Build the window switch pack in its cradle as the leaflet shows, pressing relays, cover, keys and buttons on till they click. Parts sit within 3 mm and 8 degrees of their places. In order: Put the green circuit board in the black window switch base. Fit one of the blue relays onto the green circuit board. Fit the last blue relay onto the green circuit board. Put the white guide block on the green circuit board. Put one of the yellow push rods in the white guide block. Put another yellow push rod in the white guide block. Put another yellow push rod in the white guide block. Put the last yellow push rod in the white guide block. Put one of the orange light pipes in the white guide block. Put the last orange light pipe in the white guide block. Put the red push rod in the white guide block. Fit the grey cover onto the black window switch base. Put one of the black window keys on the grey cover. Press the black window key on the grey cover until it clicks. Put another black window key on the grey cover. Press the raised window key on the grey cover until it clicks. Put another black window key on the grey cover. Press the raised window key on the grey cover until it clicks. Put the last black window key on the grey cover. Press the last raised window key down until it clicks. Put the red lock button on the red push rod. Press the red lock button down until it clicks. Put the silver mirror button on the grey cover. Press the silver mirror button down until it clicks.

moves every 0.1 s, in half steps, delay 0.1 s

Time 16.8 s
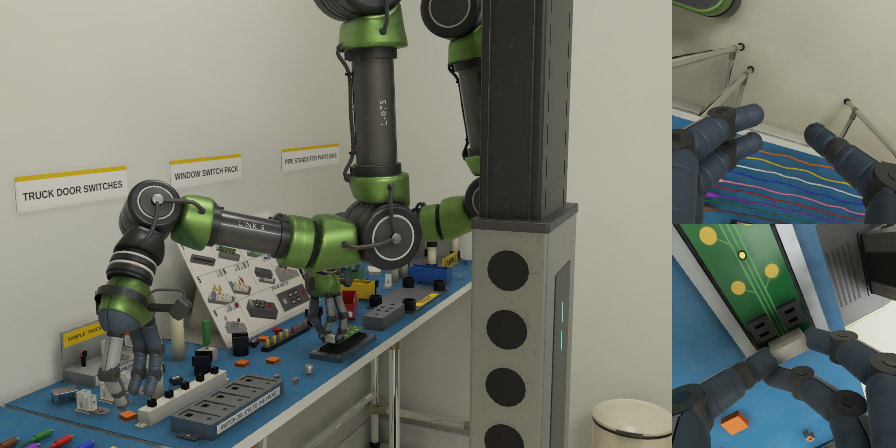C509 R495630648508598480567480428002t500487642i512522647m488492639e579550616 L432595481500600500474500403029t500524645i512477646m488477646e517552528

R502500500
R502502500502500500500t500524488i500462479m500489493
R502506500
R500510500
R500510500
R500510500
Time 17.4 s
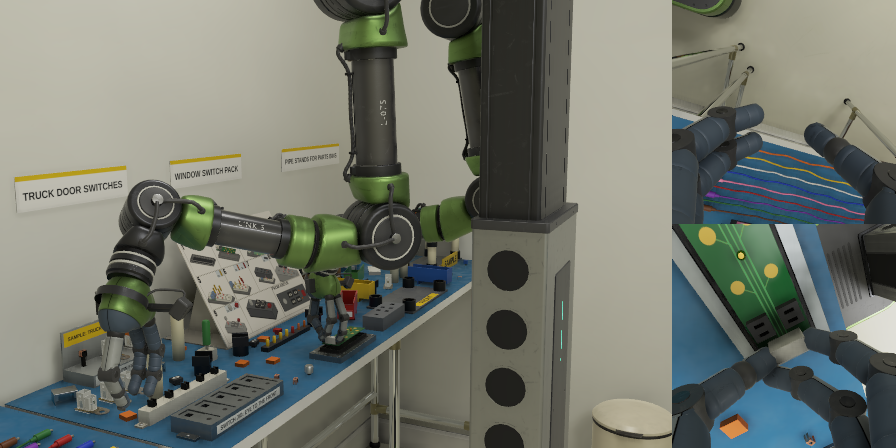C509 R495631648508598481567480428002t500487643i512521647m488491639e579550616 L432595481500600500474500403029t500524645i512477646m488477646e517552528

R502512500
R502512500
R502510500
R502506500
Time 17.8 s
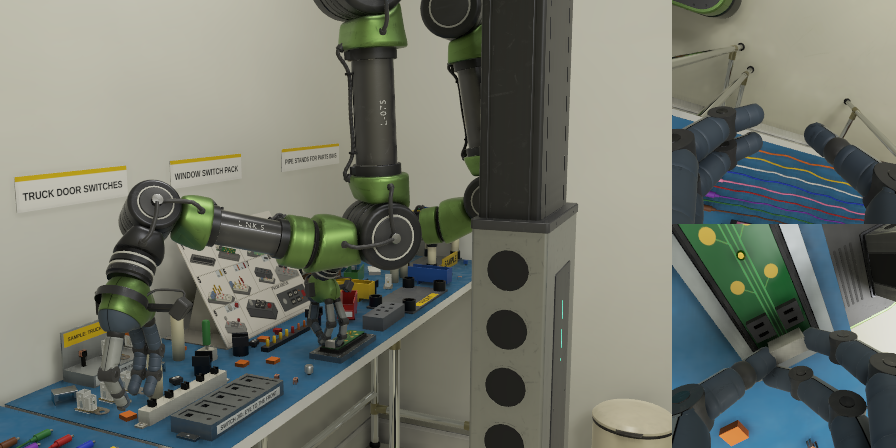C509 R495633648508598481567480428002t500487643i512521647m488491639e578550616 L432595481500600500474500403029t500524645i512477646m488477646e517552528

hold
R502500500
hold
hold
Rt500524488i500461478
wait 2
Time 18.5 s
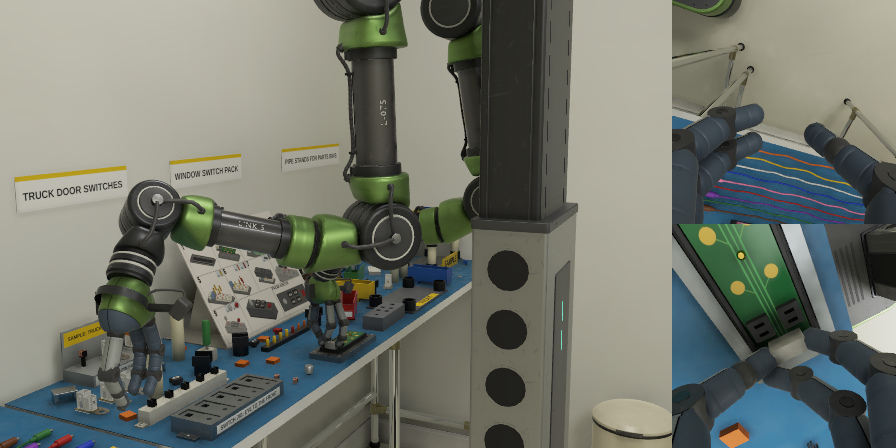C509 R495634648508598481567481428002t500487643i512521647m488491639e578550616 L432595481500600500474500403029t500524645i512477646m488477646e517552528

R502498500
R502496500t500518492i500469485m500492494
Rt500507498i500489497m500497499
Rt500499500i500501500m500501500
Rt500498500i500502500m500502500
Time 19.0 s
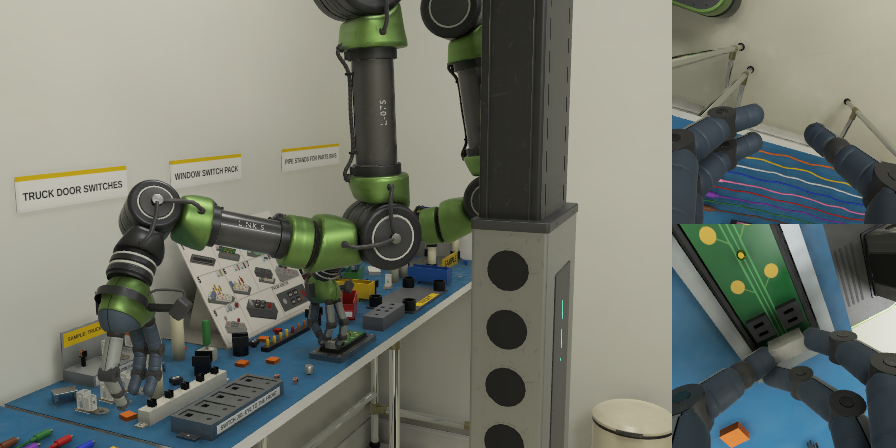C509 R495633648508598481567481428003t500486643i512521647m488491640e578550616 L432595481500600500474500403029t500524645i512477646m488477646e517552528

Rt500497500i500503500m500503500
Rt500496500i500503500m500504500
Rt500490501i500507499m500521504
Rt500486502i500505499m500524505
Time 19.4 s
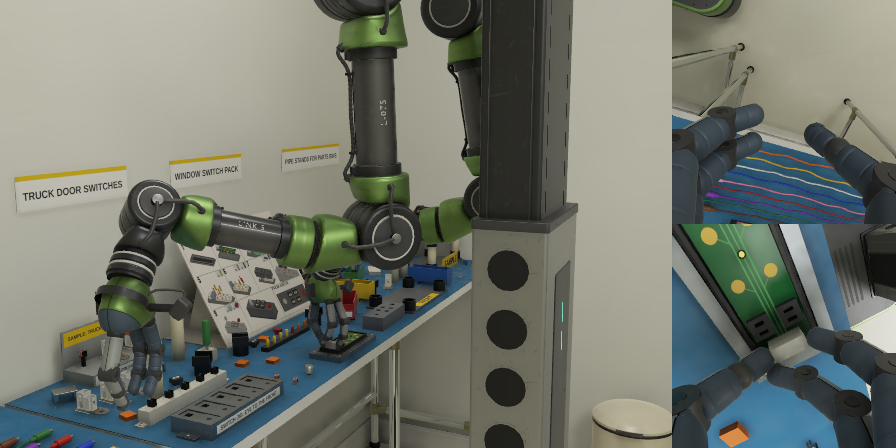C509 R495633648508598481567481428008t500484643i512525647m488494640e578550616 L432595481500600500474500403029t500524645i512477646m488477646e517552528

Rt500485503i500501500m500524505
Rt500485503i500497500m500515503
R502500500500500500500i500495500m500509502
R501484506t500502501
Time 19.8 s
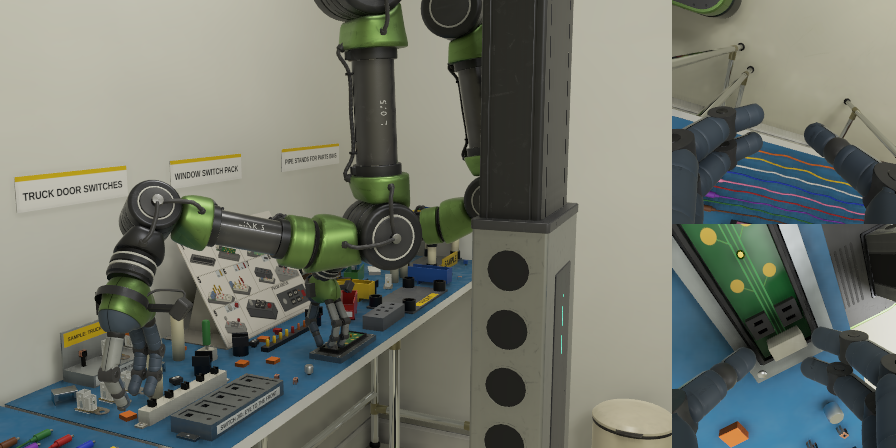C509 R495633648508598481567481428038t500469645i512527647m488520646e579550616 L432595481500600500474500403029t500524645i512477646m488477646e517552528

R502468512t500505500i500496500m500497501
R505462529502504502500t500512500i500495500
R508464548502508502500t500506500i500495500
R510466573504518503500t500506500i500495500
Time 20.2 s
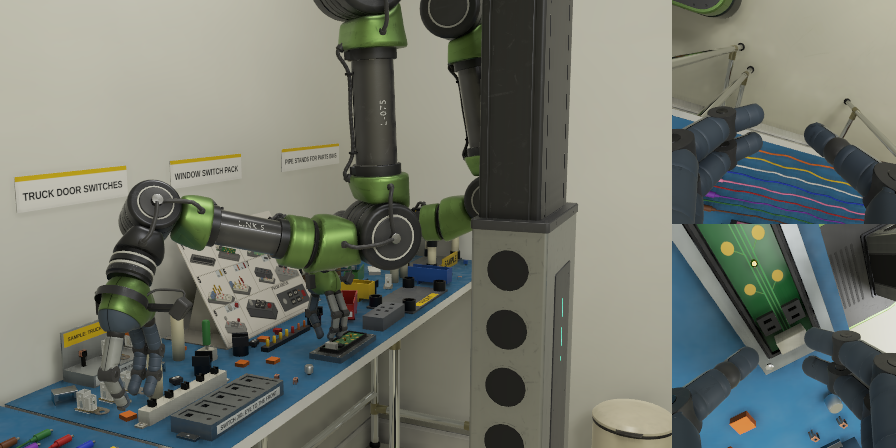C509 R495628652507598482566482427029t500475646i512522647m488520647e579550615 L432595481500600500474500403029t500524645i512477646m488477646e517552528

R510462595503526505500t500502500i500499500m500498500
R514462610505532505500t500508497i500495498m500494498
R517460616505532505500t500503500i500499500m500499500
R525460618507530505500t500507498i500495499m500495499
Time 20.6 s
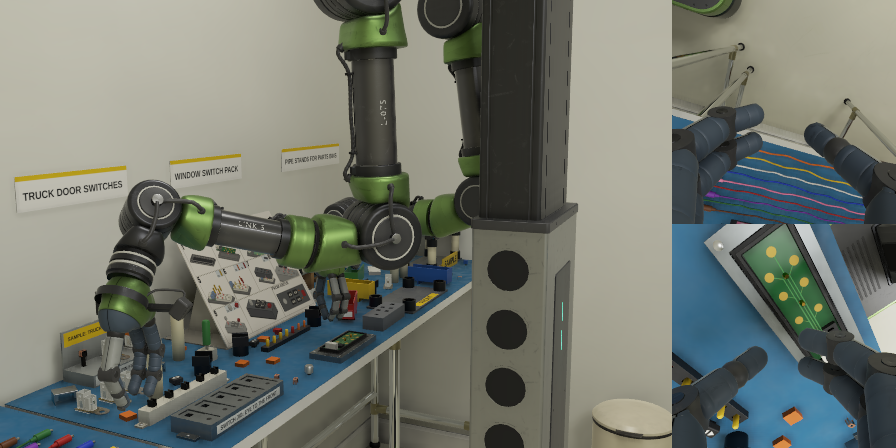C509 R496623666502598483556484419022t500479645i512519646m488517647e575551613 L432595481500600500474500403029t500524645i512477646m488477646e517552528

R533458617507530505500t500510496i500492497m500492497
R544458613507530505500t500499501i500501501m500502501
R552458610505532505500m500505501
R564458602506532503500i500505502
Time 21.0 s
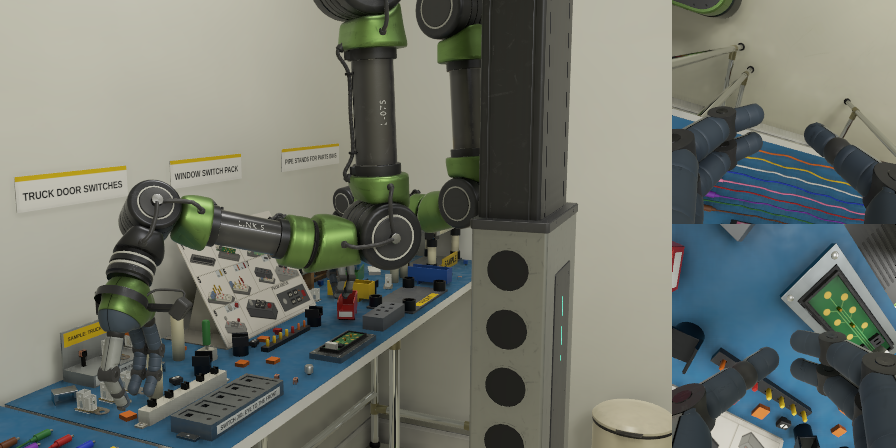C509 R502615690495599486538489408011t500486644i512514645m488513646e568552615 L432595481500600500474500403029t500524645i512477646m488477646e517552528

R571458597506530503500
R580460591506530503500
R585460587505530505500
R586462581505528505500
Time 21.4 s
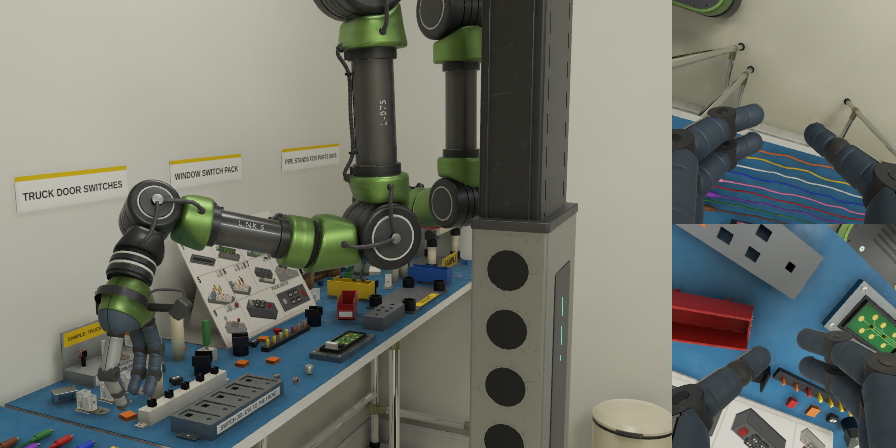C509 R515607707490599490520492402019t500482646i512518646m488518647e563552618 L432595481500600500474500403029t500524645i512477646m488477646e517552528

R581464574506526503500
R565472558506520503500
R548480540504516501500
R527488523
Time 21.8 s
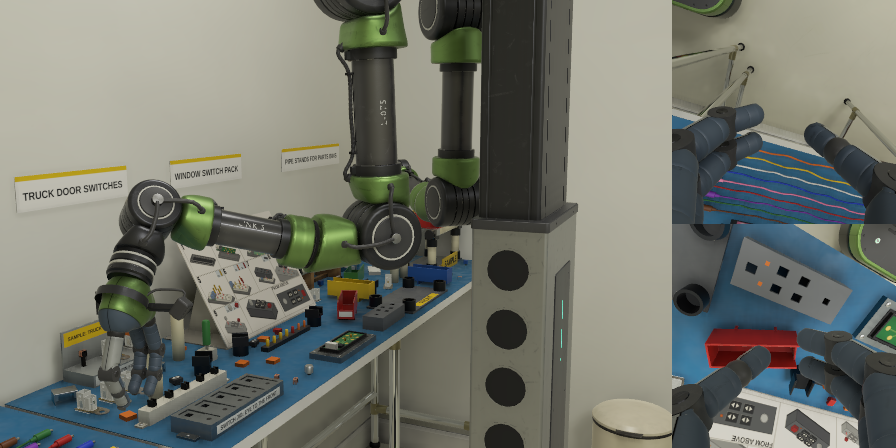C509 R528602720486599495505496400020t500481646i512518646m488518647e561552622 L432595481500600500474500403029t500524645i512477646m488477646e517552528

hold
hold
hold
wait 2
B500499500
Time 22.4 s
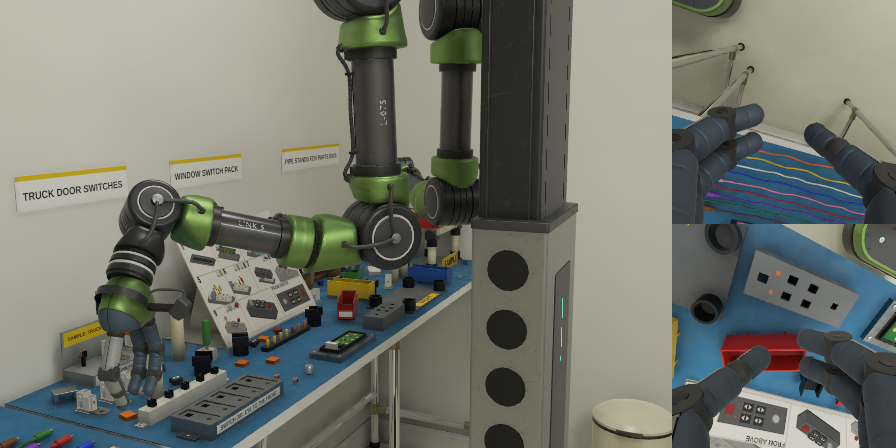C509 R530601722486599496502496400020t500481646i512518646m488518647e560552624 L432595481500600500474500403029t500524645i512477646m488477646e517552528

B500495500
B500488500
B500482500
B500476500
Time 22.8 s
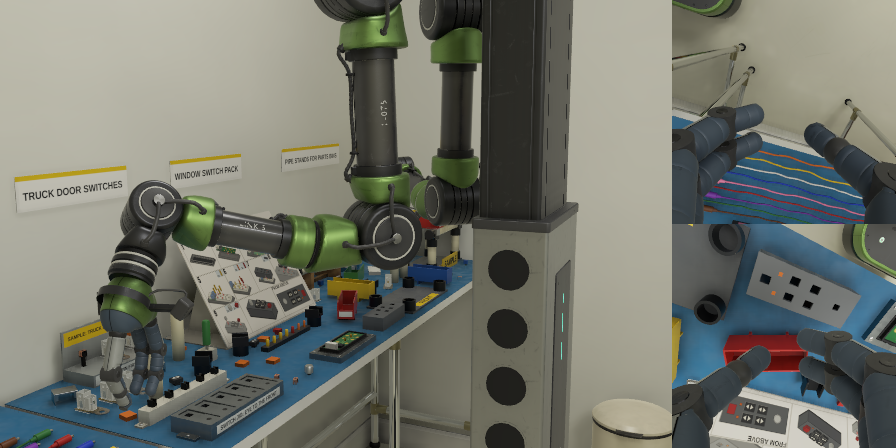C509 R531600723487599496502497400020t500481646i512518646m488518647e561552626 L433596482500600501474501403029t500524645i512477646m488477646e518552530

B499470500
B499465499
B499460499
B500455500
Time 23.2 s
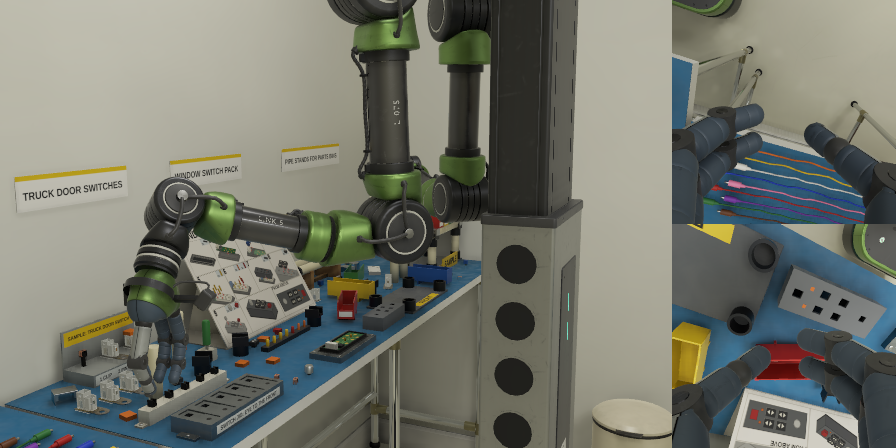C509 R537601735487599496502496400020t500481646i512518646m488518647e567552637 L439595494500600500474500403029t500524645i512477646m488477646e524552541

B500450500
B499447499
B499443499
B499439500
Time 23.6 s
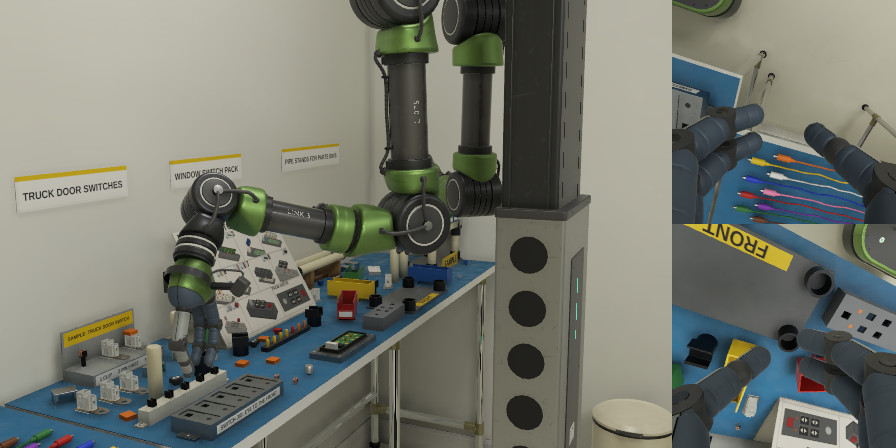C509 R548600753487599496502496400020t500481646i512518646m488518647e578552655 L449595513500600500474500403029t500524645i512477646m488477646e534552560

B499436500
B499434499
B499433499
B499431499
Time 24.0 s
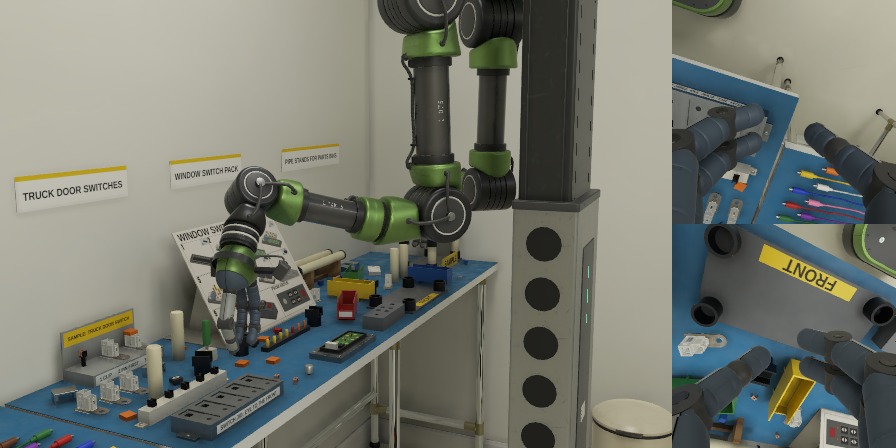C509 R561601778486599496502496400020t500481646i512518646m488518647e591552679 L462595537500600500474500403029t500524645i512477646m488477646e547552584

B499430500
B499430500
B499431499
B499431499
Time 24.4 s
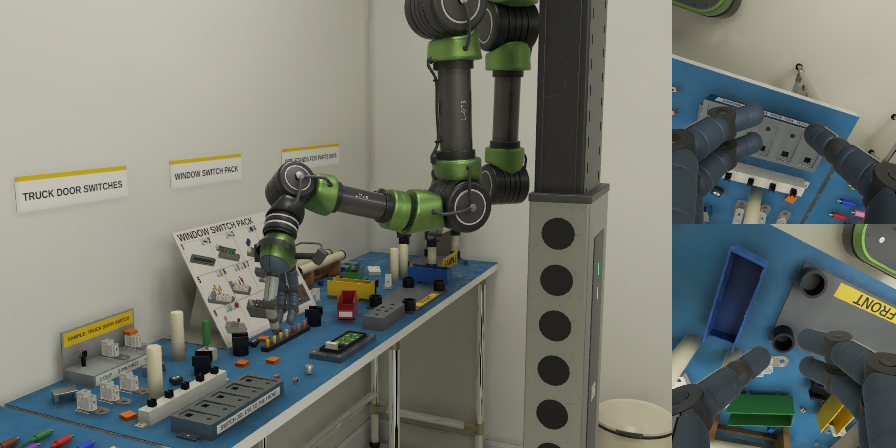C509 R576601805486599496502496400020t500481646i512518646m488518647e606552706 L477595564500600500474500403029t500524645i512477646m488477646e562552611

B499432499
B499434500
B499437499
B499440499
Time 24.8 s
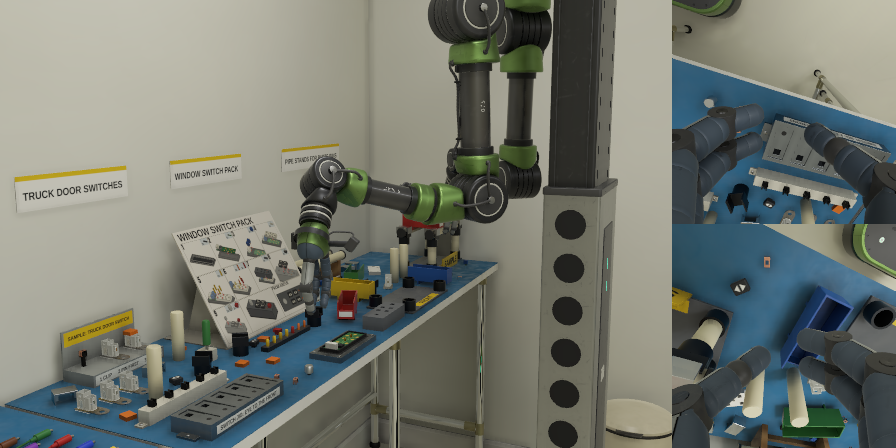C509 R591601831486599496501496400020t500481646i512518646m488518647e620552732 L491595591500600500474500404029t500524645i512477646m488477646e576552637

B499443499
B499447500
B500451500
B500456500
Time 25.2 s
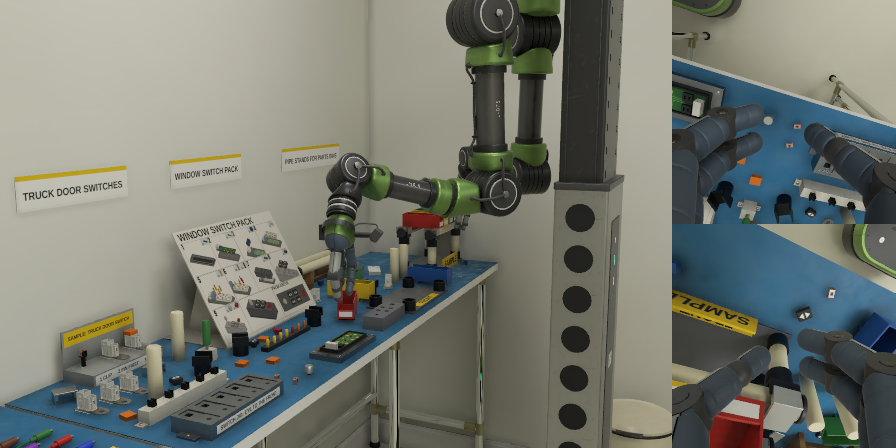C509 R604601853486599496501496400020t500481646i512518646m488518647e633552754 L503595613500600500473500404029t500524645i512477646m488477646e588552659

B499461500
B499466500
B500471499
B500477499
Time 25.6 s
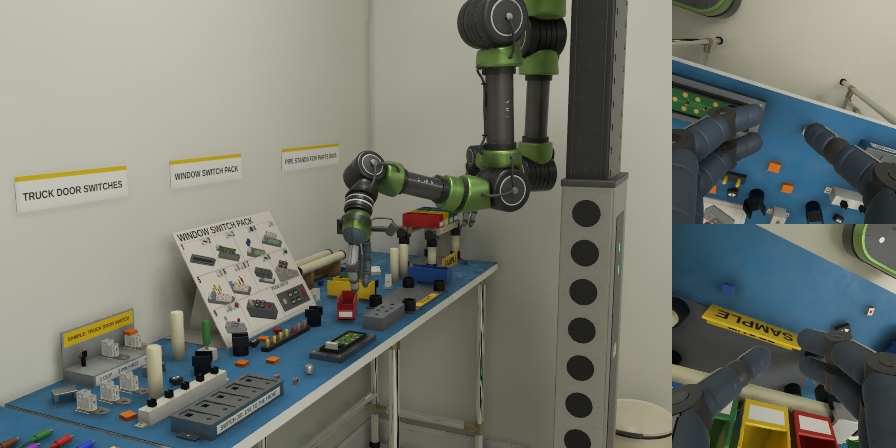C509 R612601868486599496501496400020t500481646i512518646m488518647e641552769 L512595629500600500473500404029t500524645i512477646m488477646e596552674

B500483500
B500489500
hold
hold
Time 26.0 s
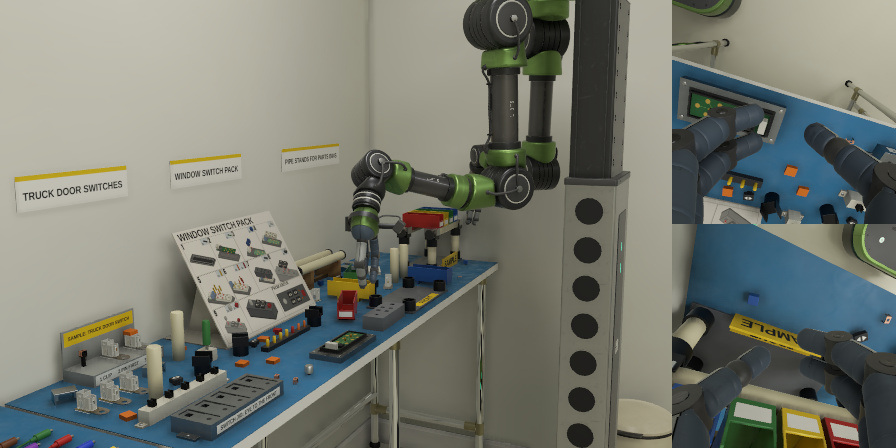C509 R616601876486599496501496400020t500481646i512518646m488518647e645552776 L515595636500600500473500404029t500524645i512477646m488477646e600552681

hold
hold
hold
hold
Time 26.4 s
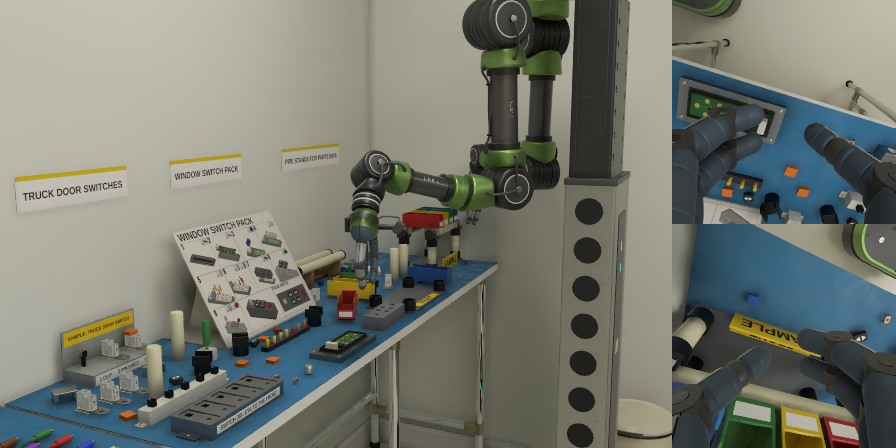C509 R616600875486599496501496400020t500481646i512518646m488518647e645552777 L515595635500600500473500404029t500524645i512477646m488477646e600552682

R504496503
R504494503
R503520505500498500500
R505554509500496500500
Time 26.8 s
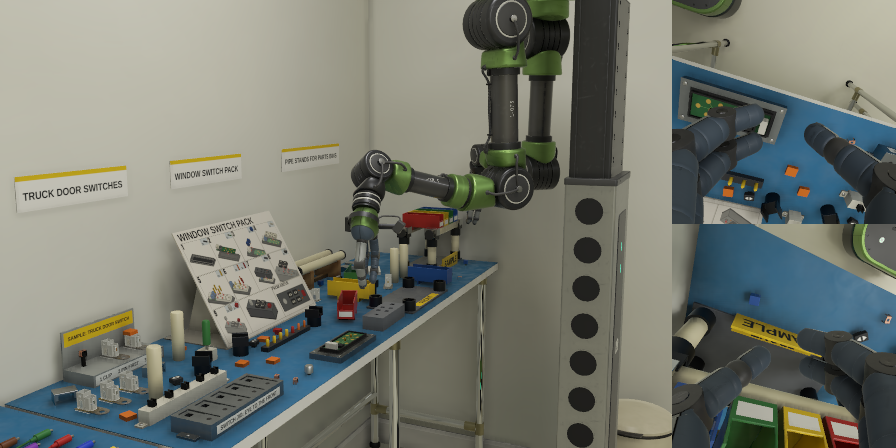C509 R616600876486599496501496400020t500481646i512518646m488518647e645552777 L515595636500600500473500404029t500524645i512477646m488477646e600552682

R506588511500496500500
R508604513500496500500
R506606513500496500500
R506600513500494500500
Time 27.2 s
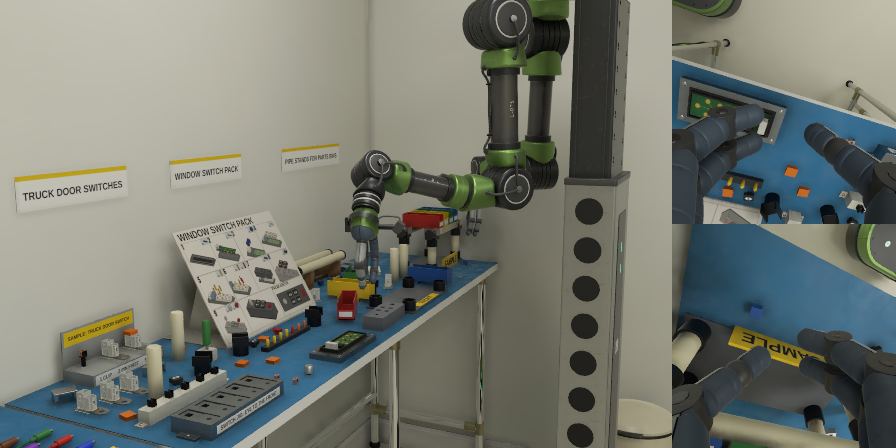C509 R617613877487599495503496400020t500481646i512518646m488518647e644552779 L515595636500600500473500404029t500524645i512477646m488477646e600552682

R505578509
R505554507
R504528503
hold
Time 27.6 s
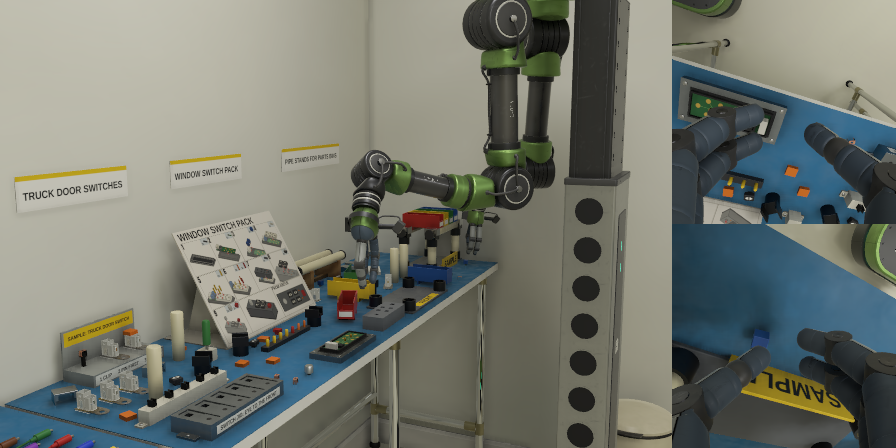C509 R618629880487599494506495400020t500481646i512518646m488518647e644552783 L515595636500600500473500404029t500524645i512477646m488477646e600552682

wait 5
R500498498
hold
hold
hold
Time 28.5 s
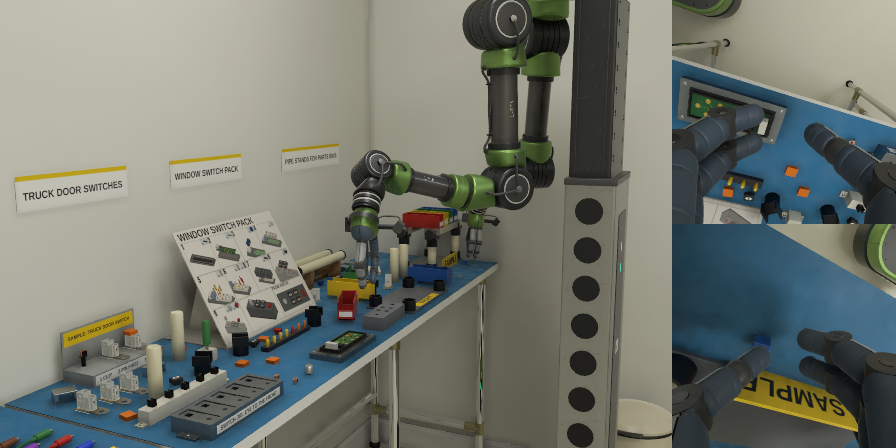C509 R618630880487599495506496400020t500481646i512518646m488518647e644552784 L515595636500600500473500404029t500524645i512477646m488477646e600552682

R498504510
R494510521500502500500
R493512529
R494512525500502500500
R495506517
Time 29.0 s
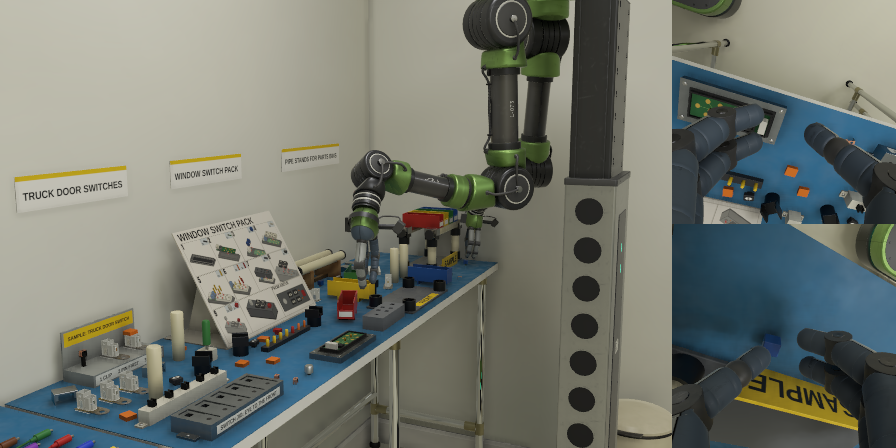C509 R617631882487599495505496400020t500481646i512518646m488518647e643552787 L515595636500600500473500404029t500524645i512477646m488477646e600552682

hold
hold
R502498498
hold
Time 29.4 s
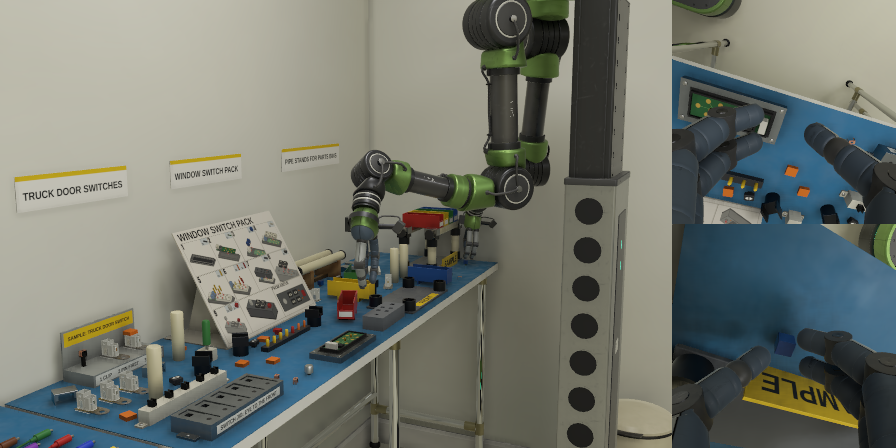C509 R616633885487599495505495400020t500481646i512518646m488518647e642551790 L515595636500600500473500404029t500524645i512477646m488477646e600552682

R502502498
R500512498
R500520498
R500526498
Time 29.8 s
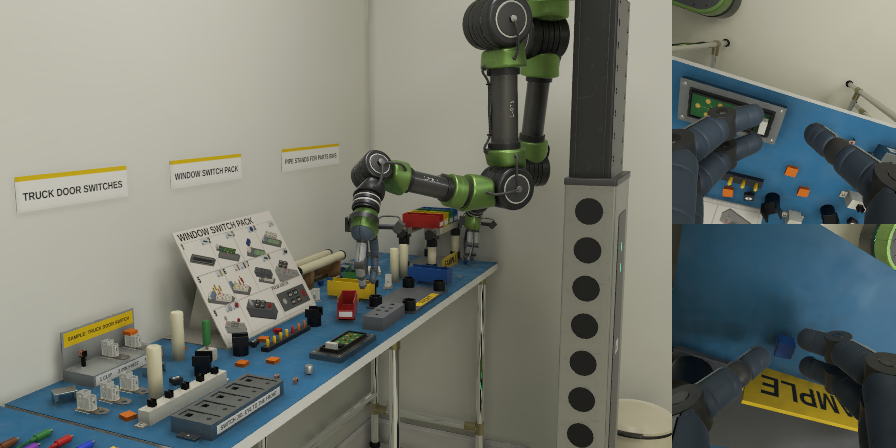C509 R616634885487599495505495400020t500481646i512518646m488518647e642551790 L515595636500600500473500404029t500524645i512477646m488477646e600552682

R502524498
R502516498
hold
hold
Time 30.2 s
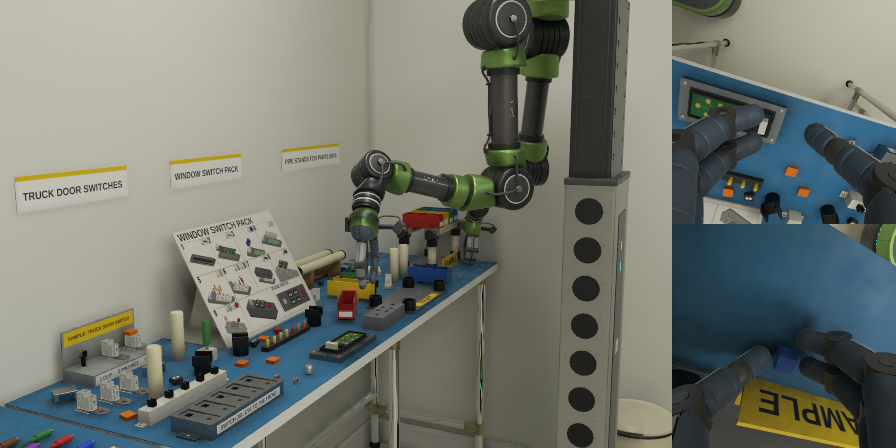C509 R616638885487599495505496400020t500481646i512518646m488518647e642551791 L515595636500600500473500404029t500524645i512477646m488477646e600552682

hold
Rt500505500i500496500m500496500
Ri500495500m500495500
Rt500506500m500495500
Rt500506500i500495500m500495500
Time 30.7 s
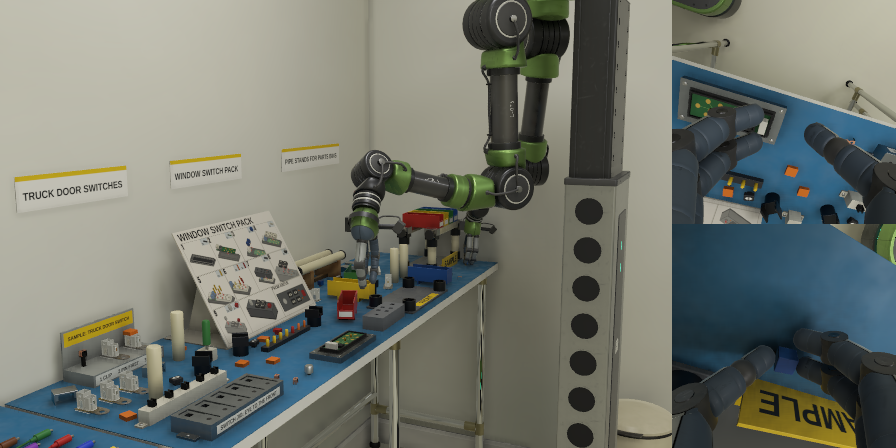C509 R616638885487599495505496400014t500485646i512516647m488516647e642551791 L515595636500600500473500404029t500524645i512477646m488477646e600552682

Rt500501500i500495500m500499500
Ri500495500
Ri500495500
Ri500495500
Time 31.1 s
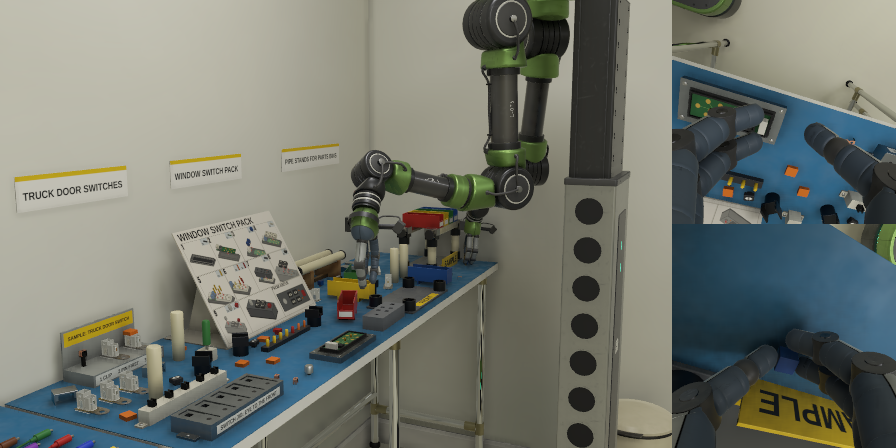C509 R616638885487599495505496400009t500486646i512509647m488514647e642551791 L515595636500600500473500404029t500524645i512477646m488477646e600552682

Rt500502499i500499500m500498499
Rt500506498i500499499m500496499
Rt500508497i500497498m500493498
Rt500508497i500496498
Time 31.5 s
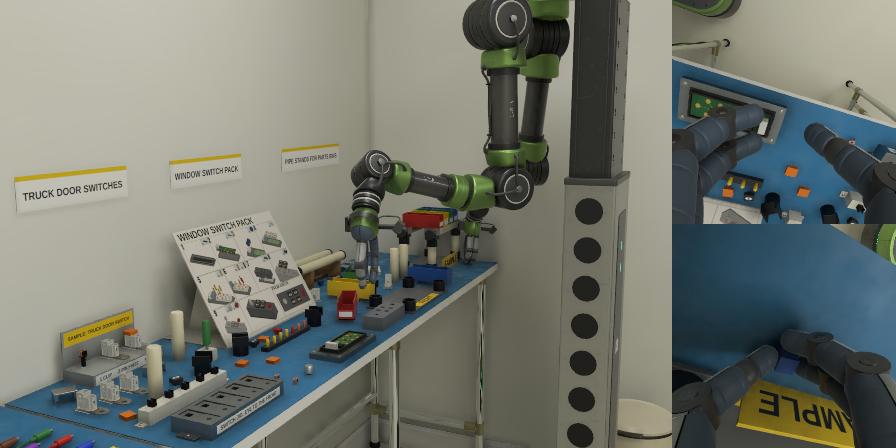C509 R616638885487599495505496400006t500488645i512507646m488514647e642551791 L515595636500600500473500404029t500524645i512477646m488477646e600552682

R502496498m500491497
R502478498
R500454498
R500422498
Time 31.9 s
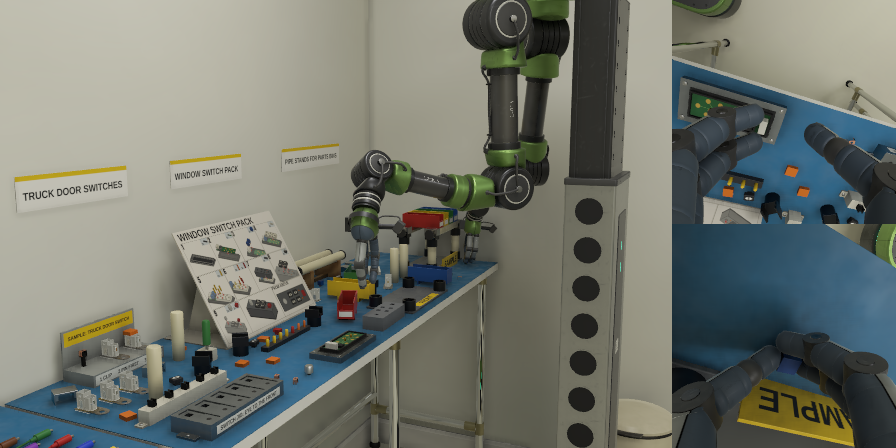C509 R616637885487599495505495400003t500490645i512503645m488515647e642551791 L515595636500600500473500404029t500524645i512477646m488477646e600552682

R499398496
R497382491
R493376483
R487376471
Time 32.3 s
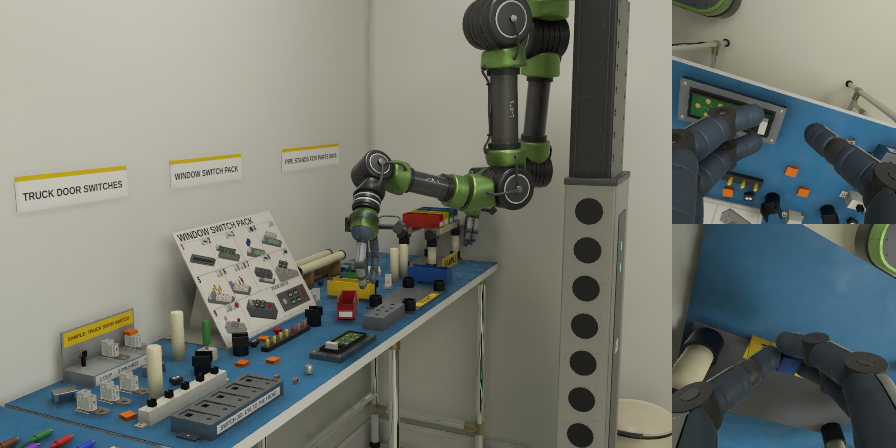C509 R616618884487599495505496400002t500490645i512503645m488515647e643552786 L515595636500600500473500404029t500524645i512477646m488477646e600552682

R481382456500500502500
R470400436
R457426416498502502500
R448456400
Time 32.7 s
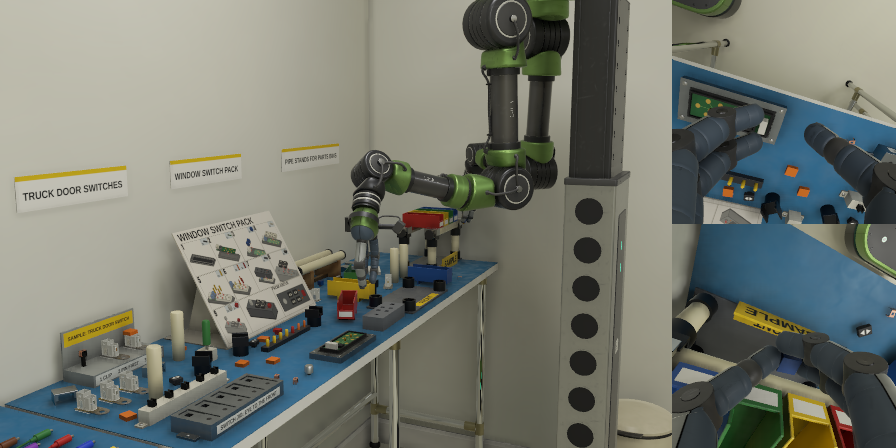C509 R611598876486599496505496400002t500489645i512503645m488515647e644552780 L515595636500600500473500404029t500524645i512477646m488477646e600552682

R444480389
R442494385498502502500
R442500385
R442500387498502502500
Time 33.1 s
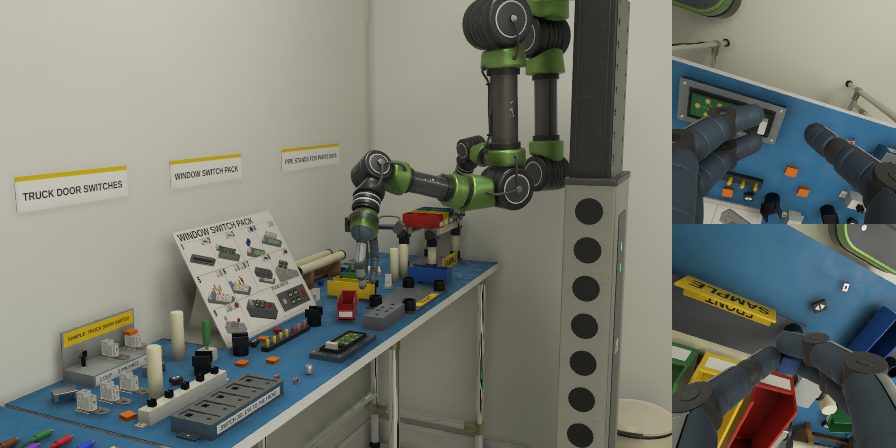C509 R601594856486599495503496400002t500490645i512503645m488515647e649552768 L515595636500600500473500404029t500524645i512477646m488477646e600552682

R442500387t500505498m500490496
R442500385498502502500
R440500385
R440502385496502501500
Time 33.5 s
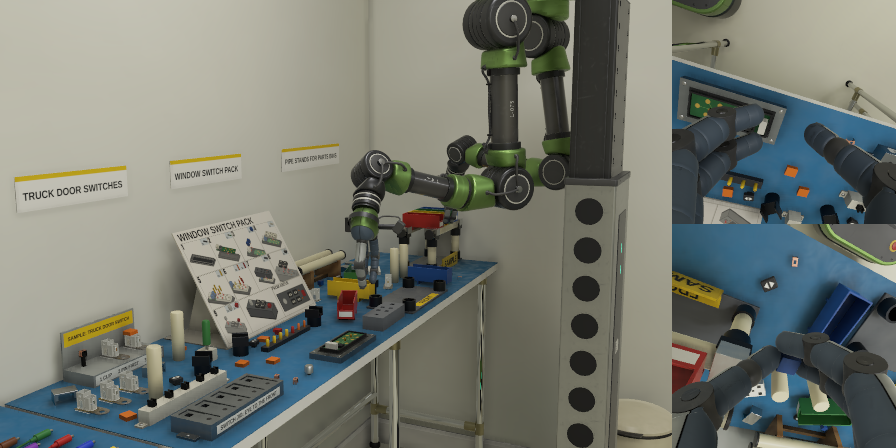C509 R590594836486599495502495400002t500489645i512503645m488514647e659550762 L515595636500600500473500404029t500524645i512477646m488477646e600552682

R440500386
R440500386
R438500386498502502500
R433500389
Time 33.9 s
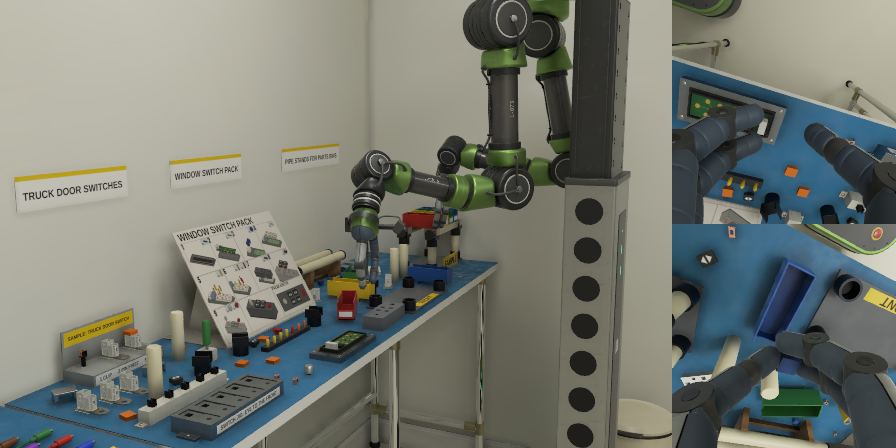C509 R579594815486599494501494400002t500489645i512503645m488514647e665550766 L515595636500600500473500404029t500524645i512477646m488477646e600552682

R429500393496502501500
R420500399
R413500404496502501500
R403500413
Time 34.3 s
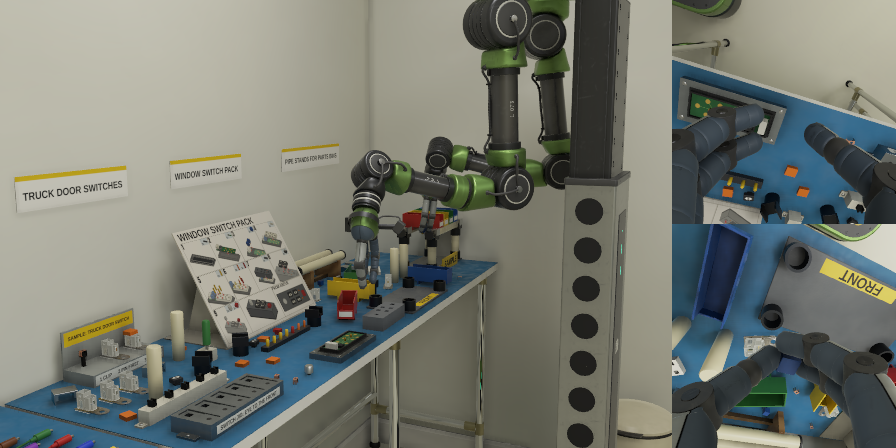C509 R566594796485599494500494400002t500489645i512503645m488514647e660551774 L515595636500600500473500404029t500524645i512477646m488477646e600552682

R400500420
R400502431496500501500
R405504439
R419510452498502502500
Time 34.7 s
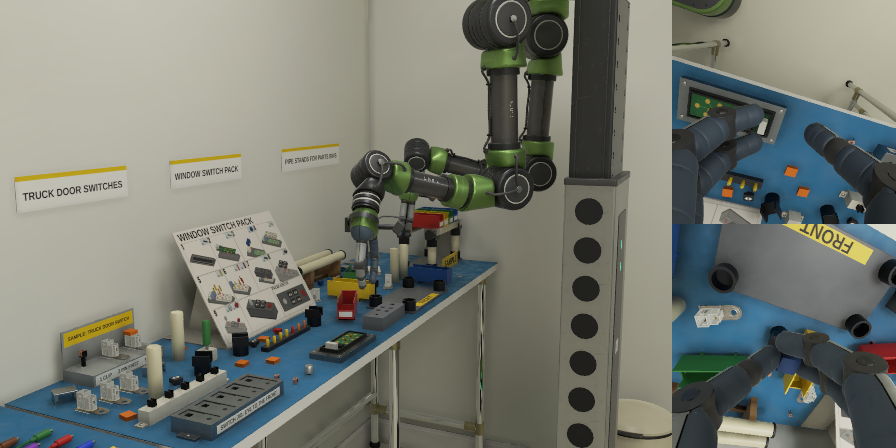C509 R550595784485599493499493400002t500489645i512503645m488514647e643552776 L515595636500600500473500404029t500524645i512477646m488477646e600552682

R435518463
R460528475
R476532486
R491524494
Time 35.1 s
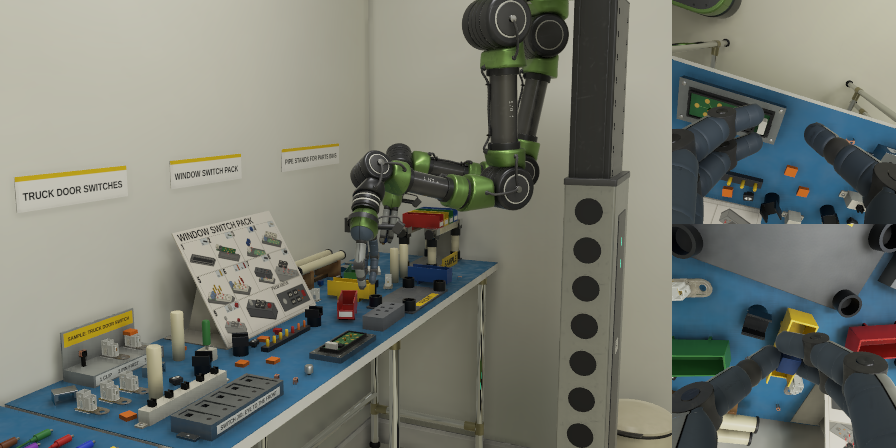C509 R536599776484598492498492400002t500489645i512503645m488514647e630551774 L515595635500600500473500404029t500524645i512477646m488477646e600552682

R498512498
hold
hold
hold
hold
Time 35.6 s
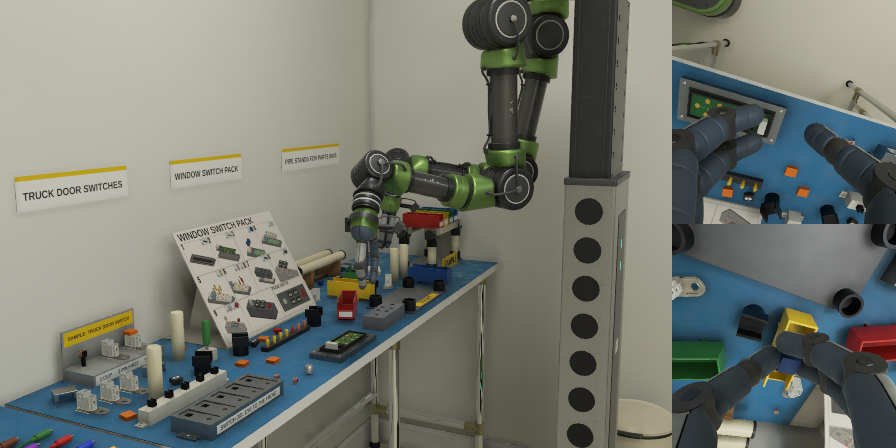C509 R535601775484598492498492400002t500489645i512503645m488514647e629551774 L515595635500600500473500404029t500524645i512477646m488477646e600552682

hold
R504498503
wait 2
Rt500504499m500489496
hold
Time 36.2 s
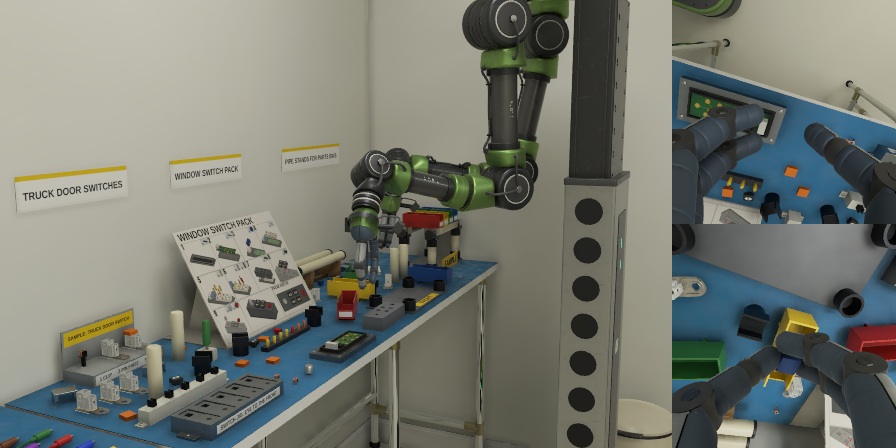C509 R535601776484598492498492400002t500489645i512503645m488514647e629551774 L515595635500600500473500404029t500524645i512477646m488477646e600552682

hold
B500504504
B502514516
B503527532
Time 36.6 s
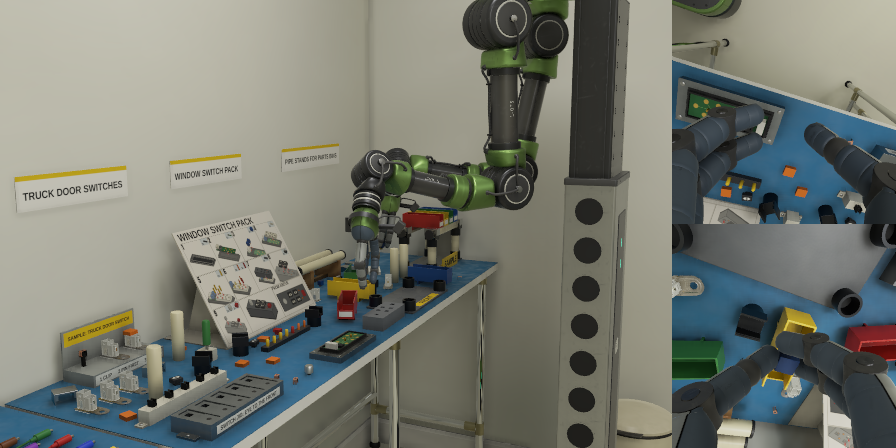C509 R535601775484598492499492400003t500488646i512503645m488513647e629551773 L515595635500600500474500404029t500524645i512477646m488477646e600552681

B504539547
B504548557
B505552561
B505551560
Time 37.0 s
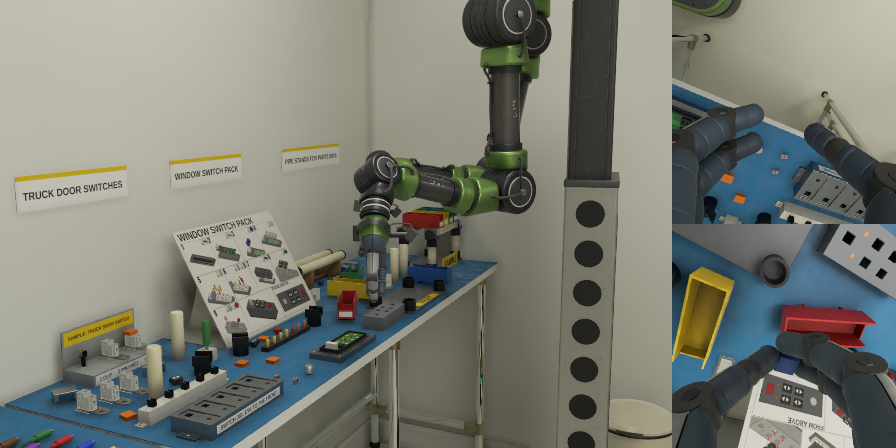C509 R520601749485598490511491401003t500488646i512503645m488513647e613551759 L519595607500600500486500401029t500524645i512477646m488477646e596552663

B504545553
B503534542
B502521527
B501509511
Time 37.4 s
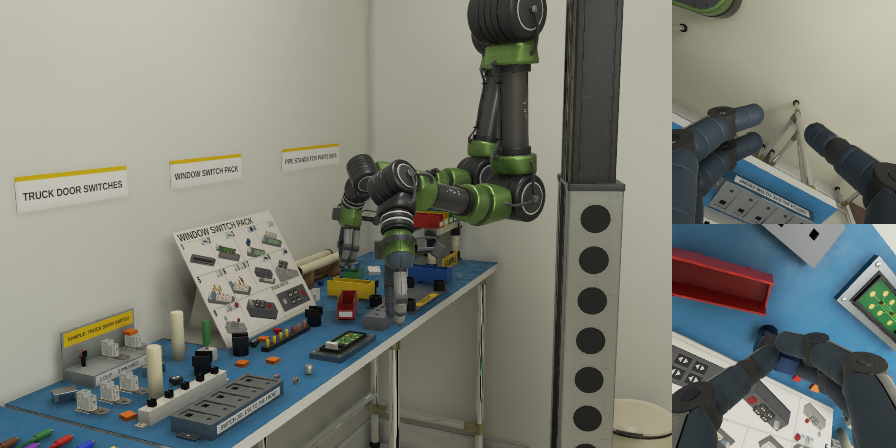C509 R505601709487598488528492404003t500488646i512503645m488513647e597551738 L528596569500600501503501400029t500524645i512477646m488477646e596552641

B502509501
B507521499
B512535500
B514545500
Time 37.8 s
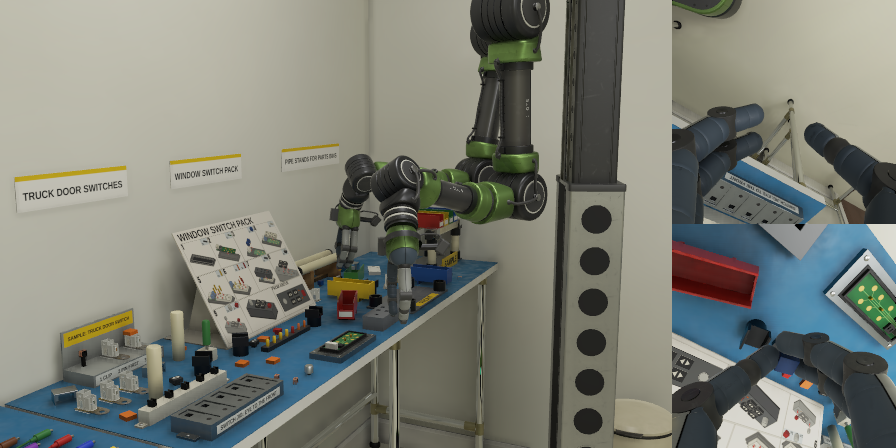C509 R503601705487598486529491405003t500488646i512503645m488513647e593551732 L527594566499600499504499400029t500524645i512477646m488477646e594552635

B515549500
B514547500
B511538500
B507524500
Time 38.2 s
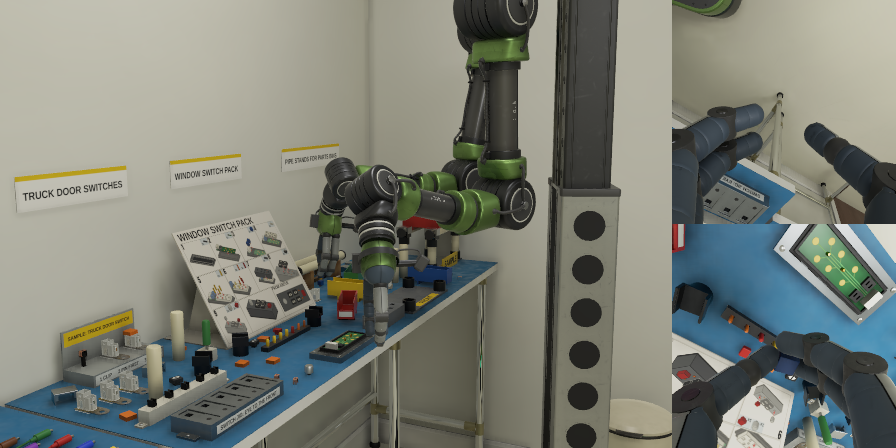C509 R491601682488599488529492405003t500488646i512503645m488513647e583551713 L516596542500600501504501400029t500524645i512477646m488477646e584552616

B503509500
hold
hold
hold
